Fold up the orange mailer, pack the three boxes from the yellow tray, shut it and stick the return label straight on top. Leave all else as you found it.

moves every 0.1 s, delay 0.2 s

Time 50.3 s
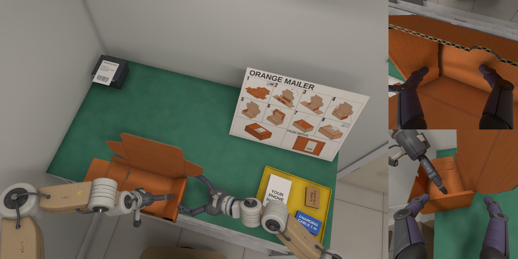C566 R497750299419547536545509589110t500445646i500572647e595723238 L465764300534590527406533509103t500561646i500441647e389689280

R499490483510493480500t500502500 Lt500511498
R495494491511485479500t500502500
R493497496511480479500t500502500
R492498498510479479500t500496501i500491503 Lt500511498
R492498497510478478500t500491500i500499500
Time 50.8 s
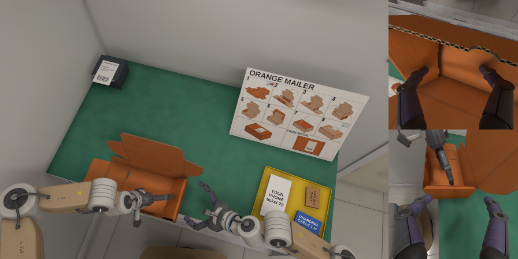C566 R500745289433562541537480591105t500450646i500572647e596715244 L465764300534590527406533509103t500560646i500441647e389689280

R491497497510478478500t500503500i500489500e476461533
R491497497510478478500t500506499e477451531
R492497497510478479500i500491499e474451526 Lt500510499
R491497497511478478500t500503500i500491499e470450523
R491498497511478479500t500502500i500490499e467451518
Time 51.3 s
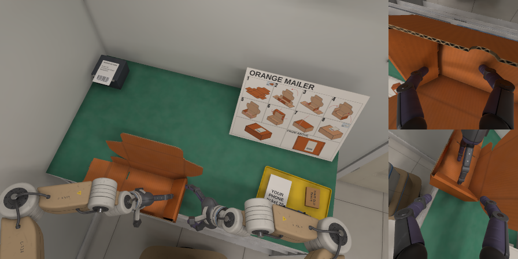C566 R496744288448580530484456588093t500451646i500560647e582692263 L465764300534590527406533509103t500560646i500441647e389689280

R491498497511478479500t500502500i500489499e463452513
R492498496510478479500t500504500i500488500e460455508
R492497496510478479500t500505500i500487500e457459504
R492499495511479479500t500506500i500487500e454460499
R491499496511479479500t500506500i500488500e452465495 Li500500499
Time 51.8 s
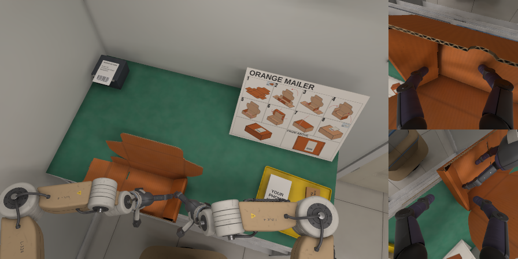C566 R493744287467590529440456566076t500454646i500547646e567673269 L465764300534590527406533509102t500559646i500441647e389689280

R492499496511479479500t500510500i500488500e453474492
R492500497509481482500t500511500i500495500e458479490 Lt500511498
R492504497508484485500t500510500i500495500e463487490
R493510499505490490500t500505500i500497500e472499494
R494516501503496495500t500507499i500488498 Li500500501
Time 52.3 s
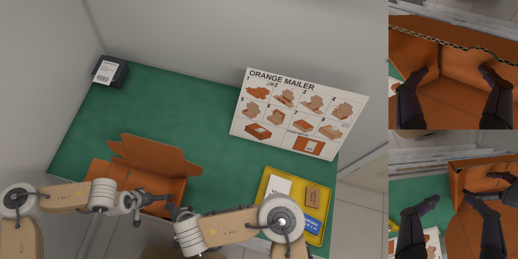C566 R489745285489592539407477527045t500468646i500530646e540655265 L465764300534590527406533509101t500559646i500441646e389689280

R494518502t500501500i500499500
R494519502e494525505
R496519501500500500500i500504501e496525505
R498519502e499525505
R499518502501500500500e498520503
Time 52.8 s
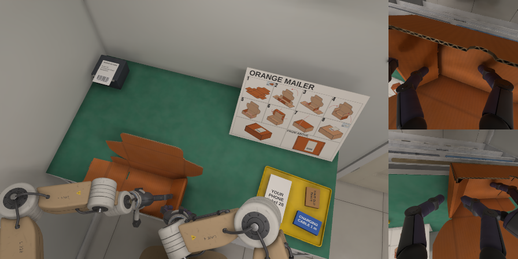C566 R486752286493591541404483521035t500473646i500525646e534661266 L465764300534590527406533509101t500559646i500441647e389689280

R500518502e498520503 Lt500511497i500499500
R501518501e497515502
R502518502500500499500e501519502
R502515501
R502511501i500497500 Lt500511499
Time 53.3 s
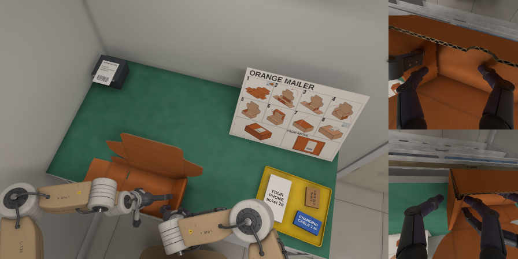C566 R485762288493591542404483521040t500473646i500529647e533671267 L465764301534590527406533509102t500559645i500441647e389689280

R501506500i500496500
hold
hold
Ri500496499 Lt500511499
Rt500502500i500497499
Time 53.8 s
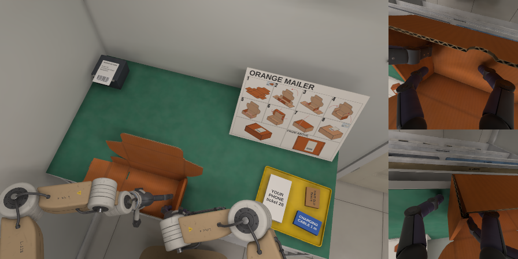C566 R485768289494591542403484521039t500473646i500528647e533676268 L465764300534590527406533509101t500559645i500441647e389689280

R501500499t500505500i500499499
Ri500499500 Lt500511499
Rt500505500i500499500
R500500499501500501500t500505500i500500501
R501501499t500505500i500499500 L498507496498500495500
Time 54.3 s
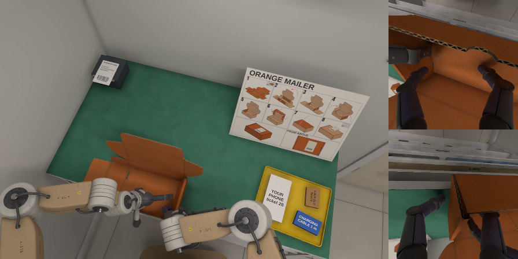C566 R486768289494591542403484521035t500477646i500529646e533676268 L465764300534590527406532509101t500559646i500441647e389689280

Rt500505500i500499500 L497507496498500493500
R501500499t500505500 L496507497498499491500
R502500499t500505500 L496507497497499490500
R503501499t500505500 L497508497497500491500
R503500499t500505500 L497508496498500492500
